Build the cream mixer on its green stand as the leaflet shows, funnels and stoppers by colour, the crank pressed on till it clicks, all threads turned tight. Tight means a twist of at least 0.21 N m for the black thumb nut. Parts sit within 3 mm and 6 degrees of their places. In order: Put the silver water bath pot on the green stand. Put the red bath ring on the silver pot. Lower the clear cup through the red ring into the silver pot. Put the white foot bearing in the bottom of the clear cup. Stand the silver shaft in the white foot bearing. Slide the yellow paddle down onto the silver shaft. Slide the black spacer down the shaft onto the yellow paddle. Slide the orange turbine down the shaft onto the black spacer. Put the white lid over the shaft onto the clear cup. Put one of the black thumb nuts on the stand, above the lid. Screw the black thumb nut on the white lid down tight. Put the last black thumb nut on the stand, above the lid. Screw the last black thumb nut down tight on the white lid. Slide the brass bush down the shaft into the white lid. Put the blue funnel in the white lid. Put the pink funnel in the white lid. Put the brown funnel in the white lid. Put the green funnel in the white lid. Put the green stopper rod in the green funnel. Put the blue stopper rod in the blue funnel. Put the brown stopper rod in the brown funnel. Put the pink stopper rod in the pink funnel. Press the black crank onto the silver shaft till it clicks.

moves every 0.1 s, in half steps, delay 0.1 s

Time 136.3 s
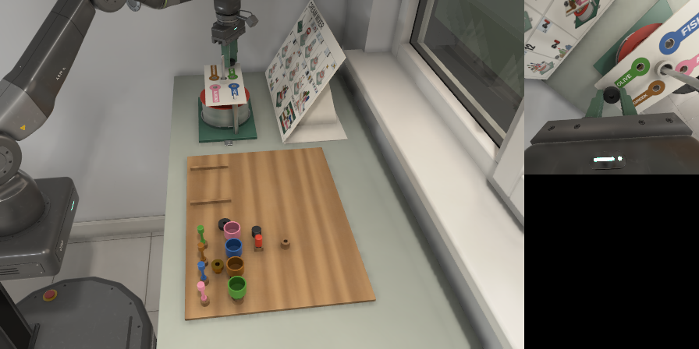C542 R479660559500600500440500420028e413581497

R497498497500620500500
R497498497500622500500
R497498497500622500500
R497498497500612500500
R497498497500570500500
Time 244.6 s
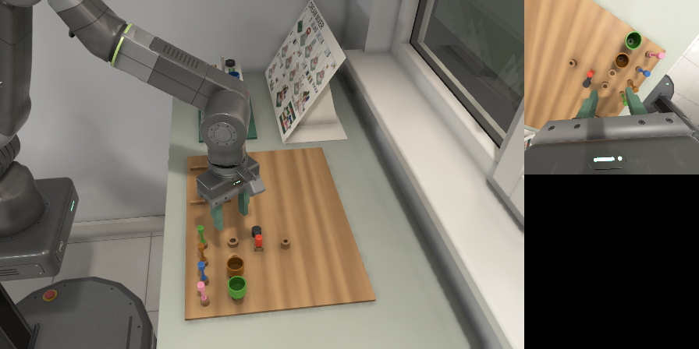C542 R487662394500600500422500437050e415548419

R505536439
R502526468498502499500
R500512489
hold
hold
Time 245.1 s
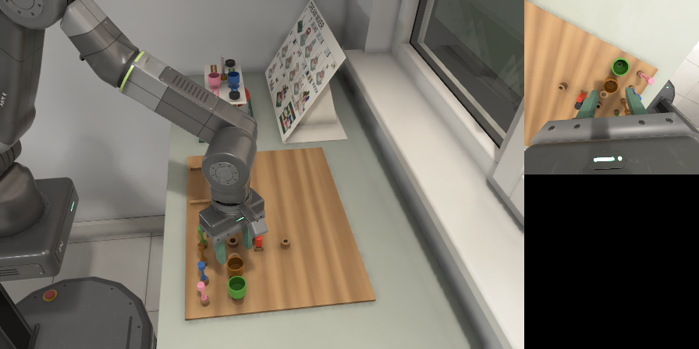C542 R489669383500600500419500441050e422553412

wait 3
R496500505
hold
R498498504
hold
hold
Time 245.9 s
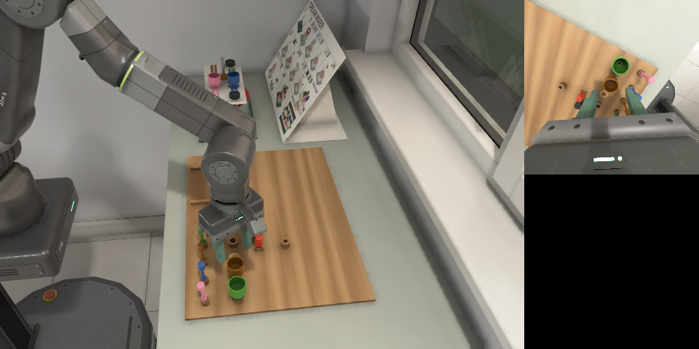C542 R488670383500600500419500441050e422553412

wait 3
R497512501
R497528501
R499544502
R499550502
R497542501
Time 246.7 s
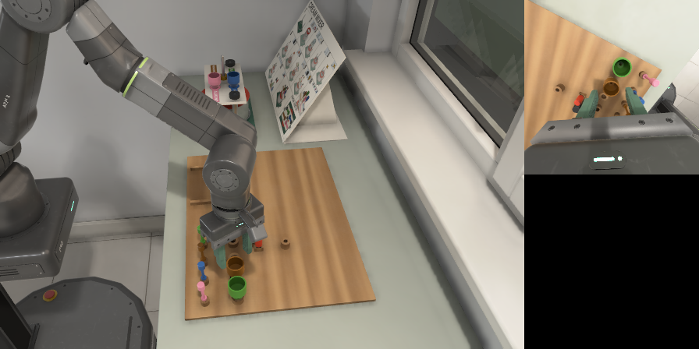C542 R488675383500600500419500441050e425555412

R497528501
R497512501
R497504501
hold
R497498501500500500496
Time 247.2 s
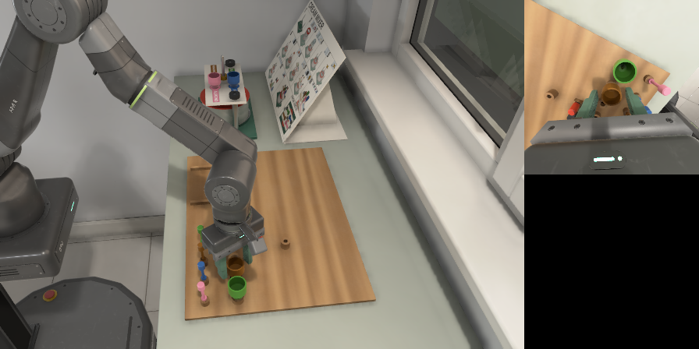C542 R488682383500600500419500441050e429558411

hold
R499498502500500500496
hold
R497498501501500498496
hold
R498498499500500500496
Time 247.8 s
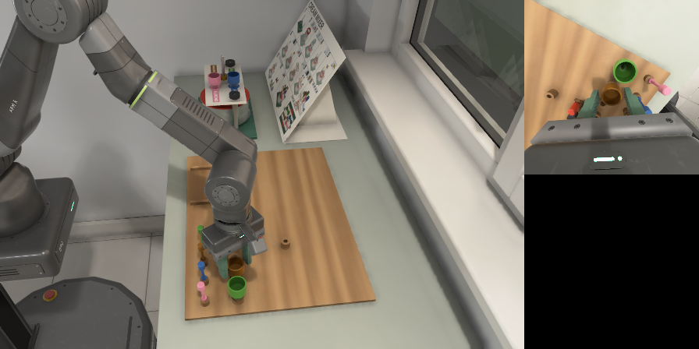C542 R488682384500600500419500441046e429558411

hold
hold
hold
R497498501500500500496
hold
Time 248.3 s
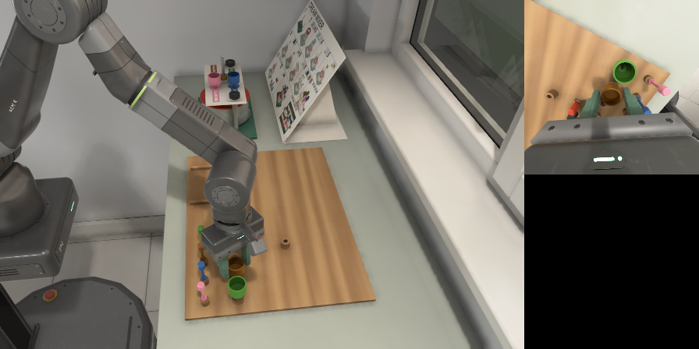C542 R488682383500600500419500441042e429558411

R497498501500500500496
hold
R499500502500500500496
hold
R499498502500500500496
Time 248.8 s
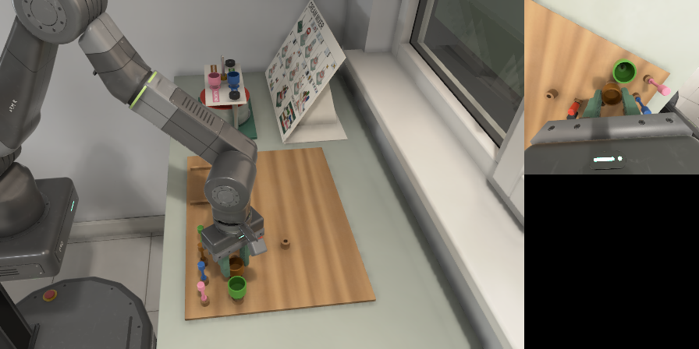C542 R488682383500600500419500441035e429558411

R497498501501500498505
hold
hold
hold
R499488502
R499476502
